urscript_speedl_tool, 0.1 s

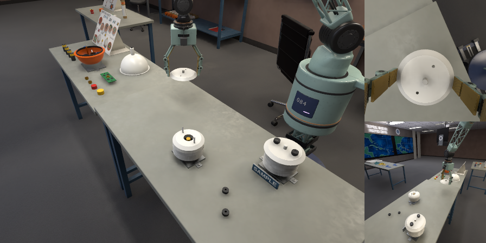R 1 563 1140, -1 100 1, 100 1 4, 142. Camera 729, -1 61 79, 100 1 0

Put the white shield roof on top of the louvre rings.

speedl(in_tool([-0.233, -0.018, 0.001, -0.03, 0.01, -0.43]), a=5)
rq_move(58)
